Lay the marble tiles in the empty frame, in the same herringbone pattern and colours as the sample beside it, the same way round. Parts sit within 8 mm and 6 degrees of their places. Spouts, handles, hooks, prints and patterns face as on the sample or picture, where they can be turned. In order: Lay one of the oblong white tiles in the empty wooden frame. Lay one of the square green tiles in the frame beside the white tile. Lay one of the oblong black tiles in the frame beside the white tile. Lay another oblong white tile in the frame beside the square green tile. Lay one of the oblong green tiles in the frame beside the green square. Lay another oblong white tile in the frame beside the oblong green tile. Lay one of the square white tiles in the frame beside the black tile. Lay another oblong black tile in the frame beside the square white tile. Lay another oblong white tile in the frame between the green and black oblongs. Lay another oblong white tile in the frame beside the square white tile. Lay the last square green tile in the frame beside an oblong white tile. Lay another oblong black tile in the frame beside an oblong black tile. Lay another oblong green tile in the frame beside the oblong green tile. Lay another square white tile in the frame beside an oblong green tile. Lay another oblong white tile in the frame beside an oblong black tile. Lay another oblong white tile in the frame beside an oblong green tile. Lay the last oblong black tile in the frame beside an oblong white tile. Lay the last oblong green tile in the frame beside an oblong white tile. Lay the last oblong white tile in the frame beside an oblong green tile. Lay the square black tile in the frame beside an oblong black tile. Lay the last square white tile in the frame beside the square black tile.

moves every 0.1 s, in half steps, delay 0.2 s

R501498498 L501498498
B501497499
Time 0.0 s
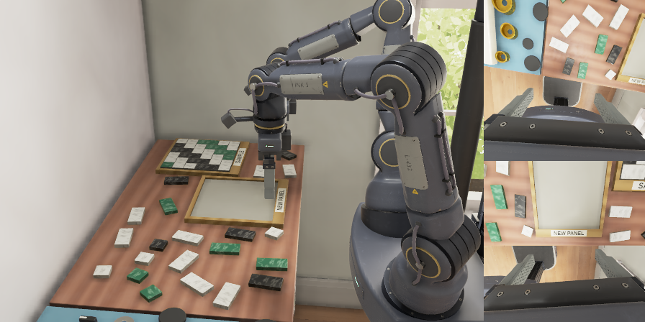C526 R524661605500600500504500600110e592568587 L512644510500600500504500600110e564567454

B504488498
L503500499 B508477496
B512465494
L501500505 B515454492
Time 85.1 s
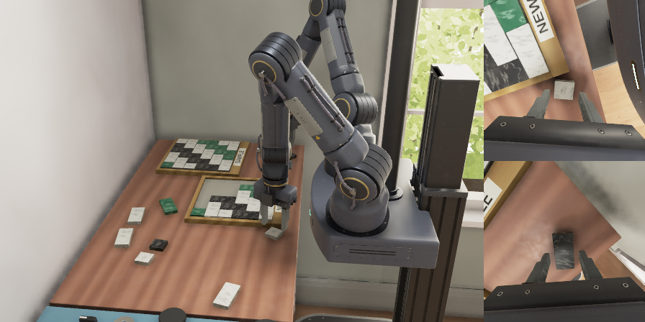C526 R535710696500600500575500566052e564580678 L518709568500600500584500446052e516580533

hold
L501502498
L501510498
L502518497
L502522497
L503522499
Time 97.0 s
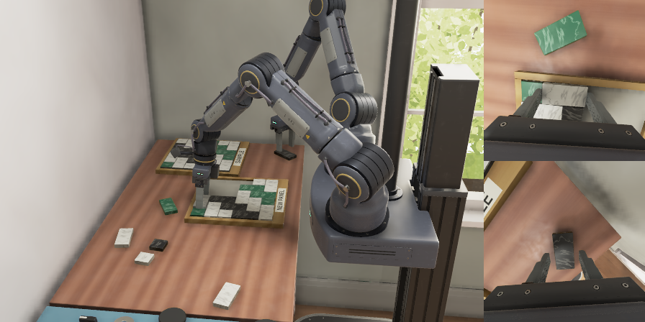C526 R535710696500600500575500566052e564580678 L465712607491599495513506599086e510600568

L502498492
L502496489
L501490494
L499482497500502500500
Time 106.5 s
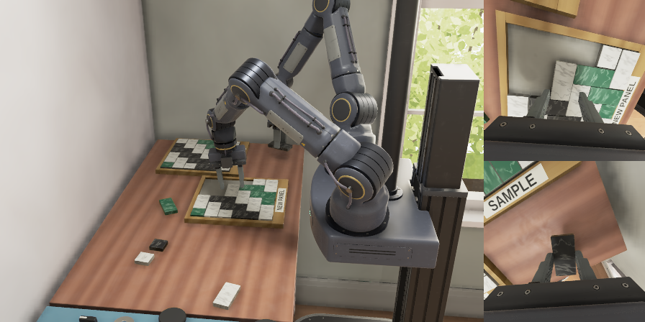C526 R528703687500600498540501592039e566578675 L488706616511599499599489506052e506598558

R454500440496418502500 L501498380493420503500
R454498440498418503500 L501498380492418505500
R455498443498418503500 L500498382492420505500
R454498445497416505500 L501498380493420503500
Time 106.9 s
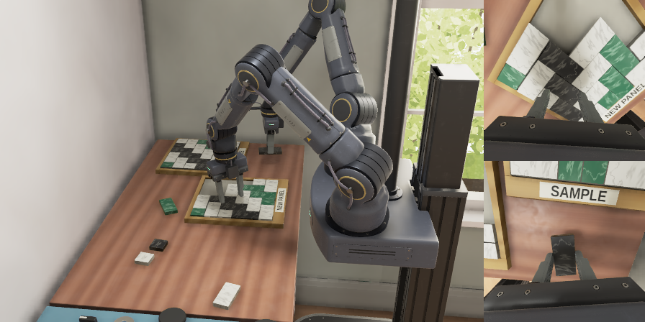C526 R518703676500600497482503598039e562580677 L488705593509600500582493556052e511588546

R455498443497418505500 L501498380493420503500
R455496443499418506500 L500498382493420503500
R457496444500418504500 L502498383495420504500
R457498444500418504500 L502500383495422504500
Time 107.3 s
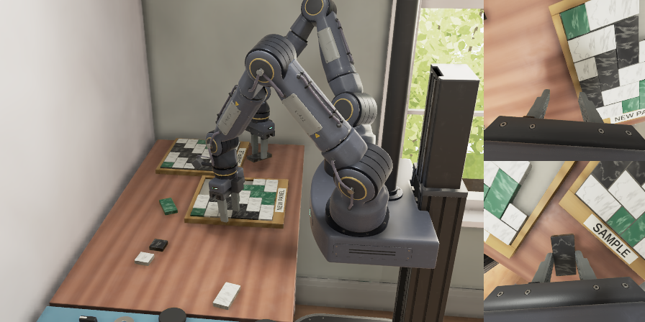C526 R508703664499600495430503571039e556584678 L488705569506600500538498592052e517581537

R455498443499418506500 L500500382495422504500
R453498442498416508500e459534515 L499500381496418502500
R457498444497418505500 L500498382498420503500
R455498446499418506500 L502500383497420505500
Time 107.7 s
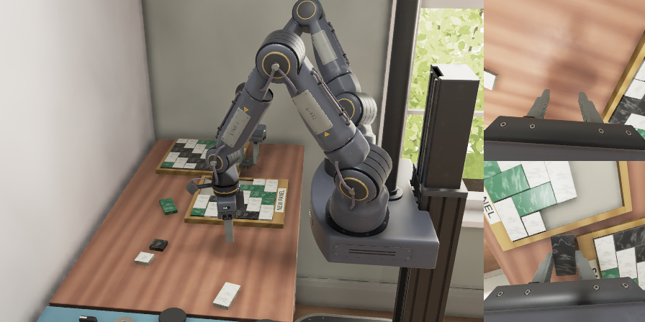C526 R500703655499600494404501527039e550587680 L488705548504600499490501599052e520578531

R457498444498420508500 L501502384497422505500
R455498443498418508500 L501506384498422503500
R455498443498416508500 L500512391499428502500
R455498443499416509500 L501516405499436502500
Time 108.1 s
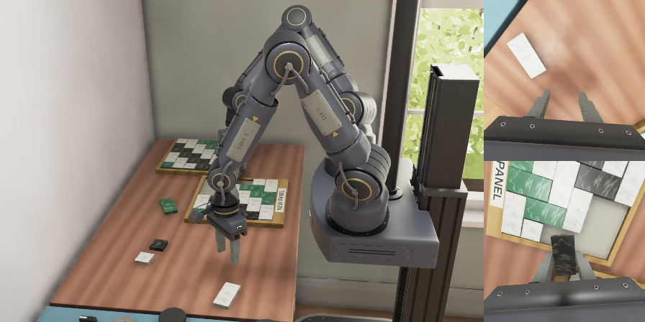C526 R489703642499600492407496463039e539596682 L487705521501600500432501573052e522577520

R455502446499420509500 L502518434499454502500
R455506446498418511500 L501516454499470502500
R461510451498426508500 L501508479499486502500
R465512456498434508500e458548492 L502502492
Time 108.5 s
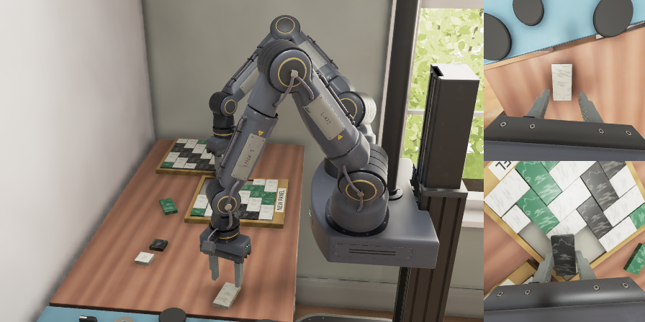C526 R481703632499600491439492422039e531602681 L487708505500600500409500542052e520579514

R474512469499452506500
R483510478500468504500
R494504490501486503500
R499502497
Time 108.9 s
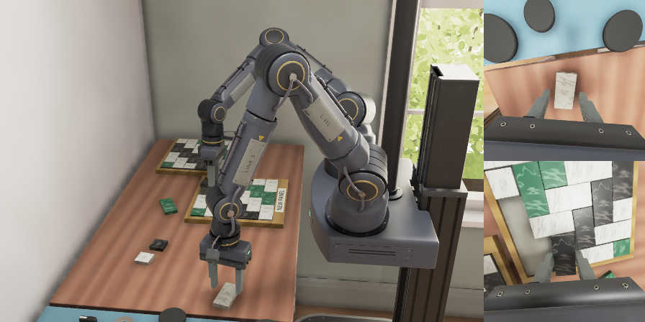C526 R473706623499599489483489402039e522612678 L487710502500600500407500536052e519580513

hold
R502498501500500500500
hold
hold
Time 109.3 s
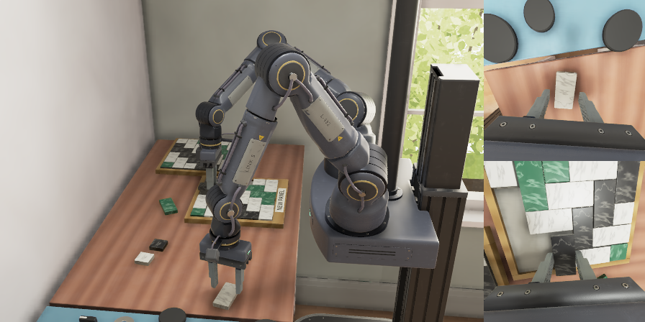C526 R472707622499599489487489401039e521612678 L487710502500600500407500536052e519580513

R502498501 L502498501
L502500504
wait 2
R502498501
hold
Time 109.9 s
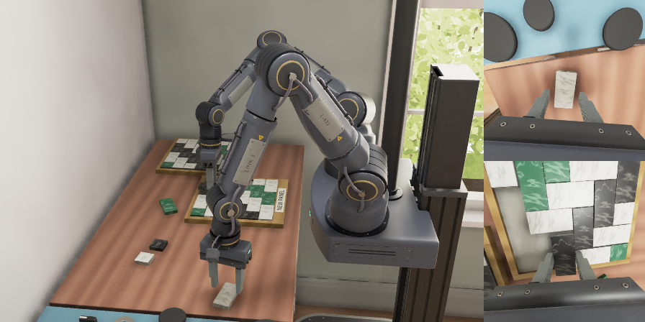C526 R472707622499599489487489402039e521612678 L487710503500600500407500536052e519580514

R502502501
R504510500500498500500
R504516500
R503520499
R501518498
R502512497
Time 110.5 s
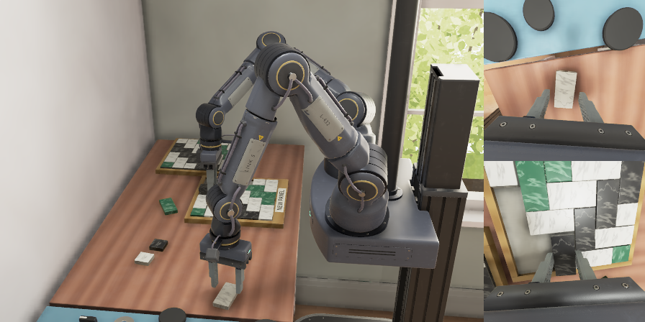C526 R472709622499599489488489401039e521613678 L487710503500600500407500536052e519580514

R502506497500500500510
R502502497500500500508
hold
hold
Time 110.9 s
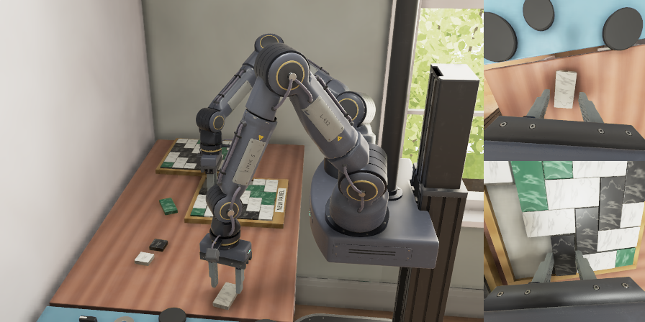C526 R472712621499599489488489401039e520615678 L487710503500600500407500536052e519580514

R502500501
hold
R501500498
R501498491
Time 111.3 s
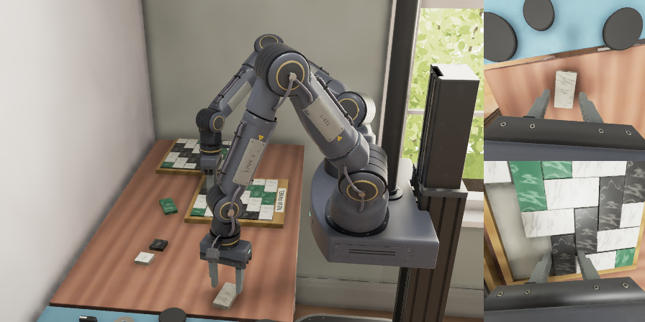C526 R472712621499599489488489401047e519615678 L487710503500600500407500536052e519580514

R502494492
R503484499
R497476501500504500505
R488470497501514498500
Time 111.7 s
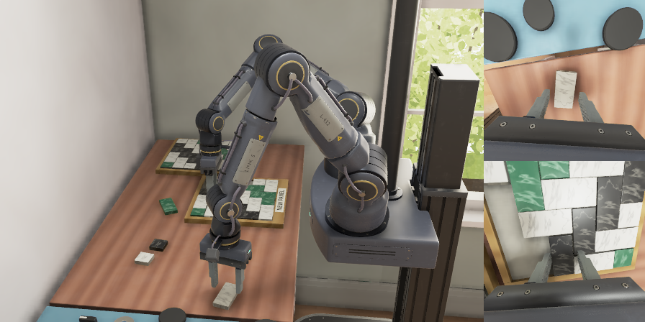C526 R472712620499599489488489401047e519614677 L487710502500600500407500536052e519580514

R472470488502526497500
R456476481505542496500
R442486473505556496500
R431492468506566494500e456518441
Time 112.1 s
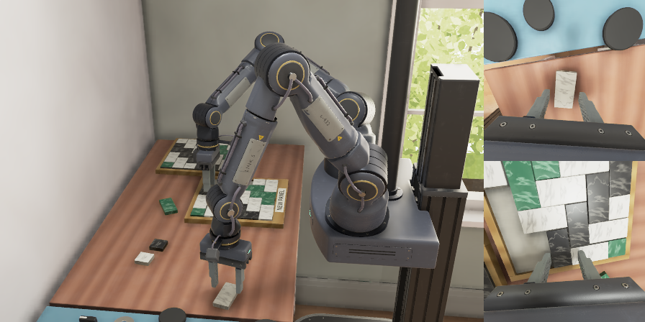C526 R468706619499599490475490404052e517612673 L487710503500600500407500536052e519580514

R424498467508572495500
R424504467508572495500
R427510466508570498500
R434516470505564499500
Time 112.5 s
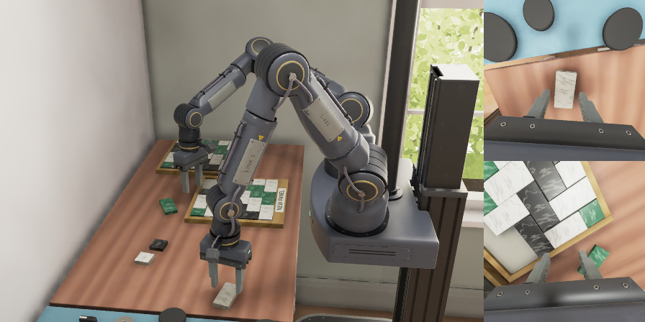C526 R453705613500600495434496425052e508616660 L487710503500600500407500536052e519580514

R449516477504550500500
R464516486504536500500
R479512492503522502500
hold
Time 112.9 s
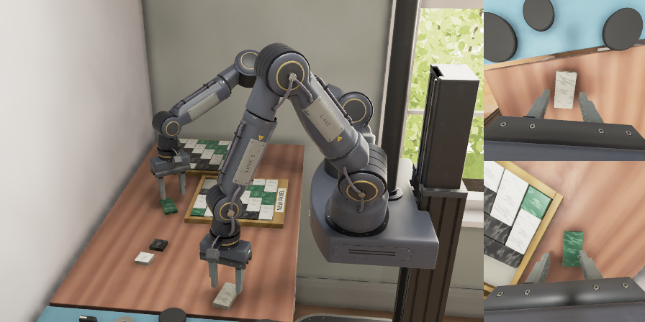C526 R441708607500600499409500458052e502622647 L487710502500600500407500536052e519580514

hold
hold
hold
R502508501
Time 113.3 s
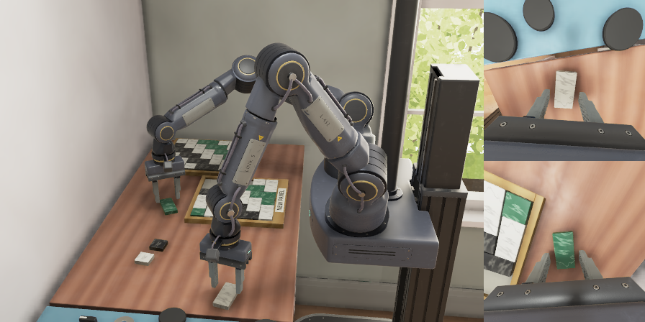C526 R439709607500600500407500464052e501623646 L487710502500600500407500536052e519580514

R500518500
R502524501
R502520501
R502514501
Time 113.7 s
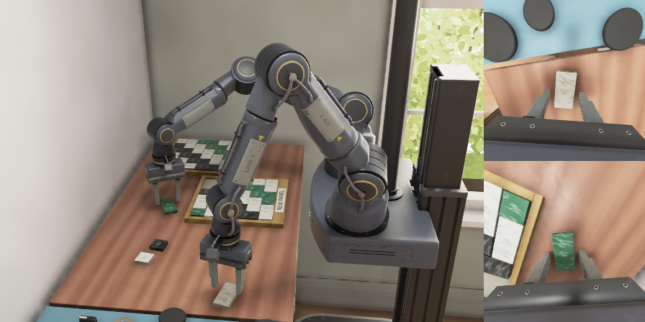C526 R439713606500600500407500464052e501625645 L487710502500600500407500536052e519580514

R503508499500500500479
hold
hold
hold
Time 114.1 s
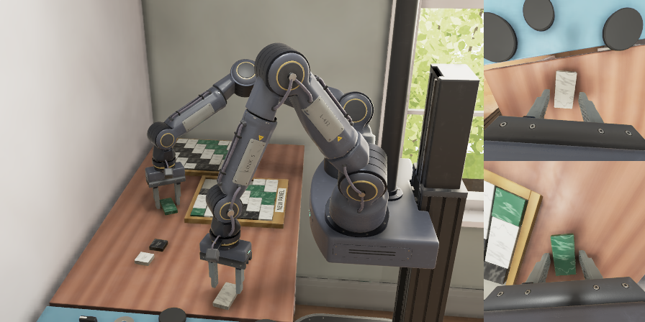C526 R439715606500600500407500464051e500626645 L487710502500600500407500536052e519580514

hold
R502498501
R502496501
R502482501
R503464502500502500490
R510450506498510499500
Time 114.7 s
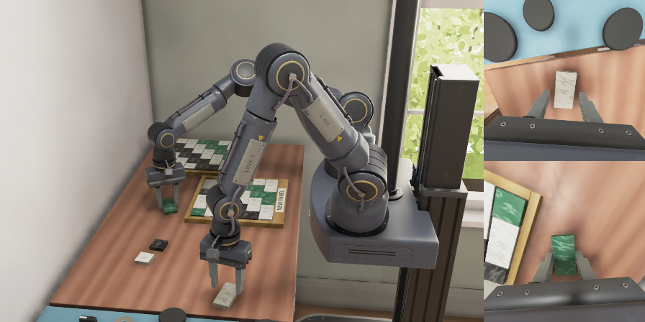C526 R439714606500600500407500464039e501625645 L487710502500600500407500536052e519580514

R521448512498520499500e516468524
R538460522498538499500
R553474532497554501500
R567484540496568500500
